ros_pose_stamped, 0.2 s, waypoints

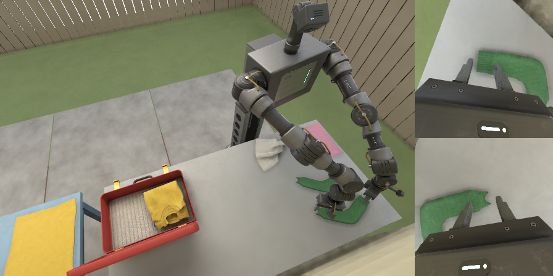R 640 -108 46, 6 -6 -100, -70 -71 0, 53. L 714 147 46, 21 4 -98, 17 -99 0, 47. Base. Camera 626 -744 1146, -51 26 -82, 49 87 -3
right_pose: {position: {x: 0.6396, y: -0.1085, z: 0.0459}, orientation: {x: 0.925, y: -0.378, z: 0.040, w: 0.017}}
right_gripper: {position: 0.0529}
left_pose: {position: {x: 0.7144, y: 0.1472, z: 0.0461}, orientation: {x: -0.991, y: -0.083, z: -0.105, w: 0.010}}
left_gripper: {position: 0.0470}
base: {forward: 0.0000, left: 0.0000, turn_left: 0.000}

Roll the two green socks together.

right_pose: {position: {x: 0.6401, y: -0.1075, z: 0.0446}, orientation: {x: 0.925, y: -0.379, z: 0.040, w: 0.017}}
left_pose: {position: {x: 0.7145, y: 0.1472, z: 0.0438}, orientation: {x: -0.991, y: -0.084, z: -0.105, w: 0.010}}
base: {forward: 0.0001, left: 0.0000, turn_left: 0.000}
